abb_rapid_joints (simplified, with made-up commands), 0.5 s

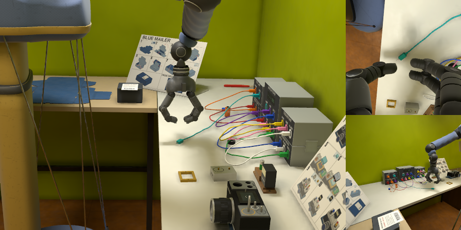R joints 73 50 -110 125 -76 -30 165, 489 -287 81, 0 -12 -99, 100 0 0, 27, tips 0 -25 159, 15 24 160, -15 24 160. Torso joints 926. Base. Camera 90 -1874 640, 21 93 -31, 98 -22 3
MoveAbsJ [73.2,49.8,-109.7,124.8,-75.6,-29.5,165.2], v10, fine, tool0;
g_MoveTo 26.7;
Set_thumb [0.0,-25.3,158.5];
Set_index [15.2,23.8,160.0];
Set_middle [-15.2,23.8,160.2];
Set_torso [926.2];
Set_base [0.0,0.0,0.0];

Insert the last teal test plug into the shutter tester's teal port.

MoveAbsJ [73.4,49.1,-111.5,123.4,-73.6,-29.3,168.7], v20, fine, tool0;
Set_thumb [0.0,-25.4,158.5];
Set_index [15.2,23.9,159.9];
Set_middle [-15.2,23.9,160.1];
Set_torso [927.3];
